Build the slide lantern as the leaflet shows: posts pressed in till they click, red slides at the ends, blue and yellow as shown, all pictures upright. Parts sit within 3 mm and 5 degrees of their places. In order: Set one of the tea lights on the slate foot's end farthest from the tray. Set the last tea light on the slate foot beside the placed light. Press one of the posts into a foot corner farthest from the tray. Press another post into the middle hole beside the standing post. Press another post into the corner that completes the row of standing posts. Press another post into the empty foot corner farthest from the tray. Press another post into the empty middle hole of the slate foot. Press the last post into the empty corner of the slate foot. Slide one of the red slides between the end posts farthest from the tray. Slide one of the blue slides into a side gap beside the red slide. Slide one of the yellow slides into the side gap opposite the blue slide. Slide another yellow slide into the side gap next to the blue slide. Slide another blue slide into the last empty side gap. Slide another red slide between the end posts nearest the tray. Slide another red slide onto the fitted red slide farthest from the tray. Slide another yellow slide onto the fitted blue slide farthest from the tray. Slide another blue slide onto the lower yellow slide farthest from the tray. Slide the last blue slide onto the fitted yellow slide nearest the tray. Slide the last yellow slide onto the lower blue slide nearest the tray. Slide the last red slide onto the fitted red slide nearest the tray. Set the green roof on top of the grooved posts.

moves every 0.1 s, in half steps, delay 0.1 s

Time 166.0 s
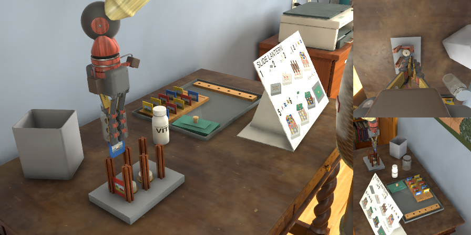C527 R457612450500600500422500563002e547488461

hold
hold
hold
R504512502
R501526502
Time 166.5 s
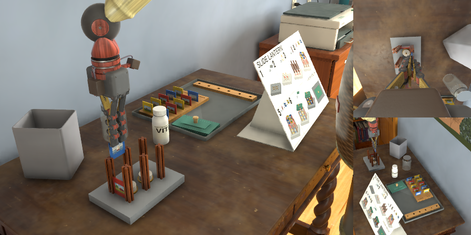C527 R457613451500600500422500563002e547488461

R504532502
R504526502
R504514502
hold
hold
